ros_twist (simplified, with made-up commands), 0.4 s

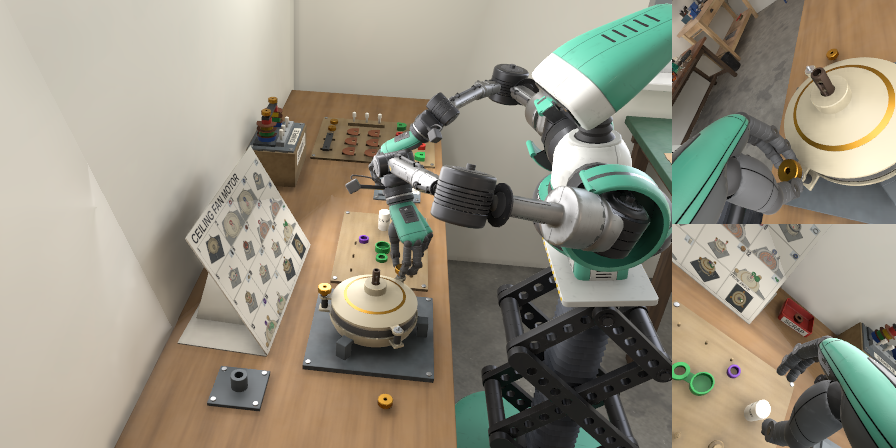R 443 -208 151, 0 1 -100, 100 1 0, 51, tips 15 14 124, 23 80 125, 6 80 125, -10 40 66, -22 39 60. L 411 94 106, 1 1 -100, 52 -85 0, 19, tips 18 -31 125, 24 -65 126, 6 -64 125, -10 -43 56, -22 -42 51. Base. Camera 455 1283 926, 7 -85 -52, -99 -10 3

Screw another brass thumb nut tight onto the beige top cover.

right_twist: {linear: {x: 0.000, y: 0.000, z: 0.000}, angular: {x: 0.00, y: 0.00, z: 0.00}}
right_gripper: {position: 0.051}
right_thumb: {thumb_x: 0.000, thumb_y: 0.000, thumb_z: 0.000}
right_index: {index_x: 0.000, index_y: 0.000, index_z: 0.000}
right_middle: {middle_x: 0.000, middle_y: 0.000, middle_z: 0.000}
right_ring: {ring_x: 0.000, ring_y: 0.000, ring_z: 0.000}
right_little: {little_x: 0.000, little_y: 0.000, little_z: 0.000}
left_twist: {linear: {x: 0.001, y: -0.001, z: 0.004}, angular: {x: 0.00, y: 0.00, z: -0.01}}
left_gripper: {position: 0.003}
left_thumb: {thumb_x: -0.004, thumb_y: 0.001, thumb_z: 0.000}
left_index: {index_x: 0.000, index_y: 0.000, index_z: 0.000}
left_middle: {middle_x: 0.000, middle_y: 0.000, middle_z: 0.000}
left_ring: {ring_x: 0.000, ring_y: 0.000, ring_z: 0.000}
left_little: {little_x: 0.000, little_y: 0.000, little_z: 0.000}
cmd_vel: {linear: {x: 0.000, y: 0.000}, angular: {z: 0.000}}
